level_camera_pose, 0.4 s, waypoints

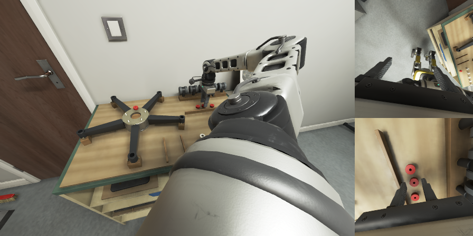R 159 403 587, 0 100 0, -20 0 98, 39. L -338 -35 -160, 0 100 0, 50 0 87, 110. Base. Head -60 42. Camera 450, 0 67 74, 100 0 0
R540601397500600500480500598039 L415491210500600500550500587110 B500500500 E500500

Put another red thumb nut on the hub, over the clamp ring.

R540606397
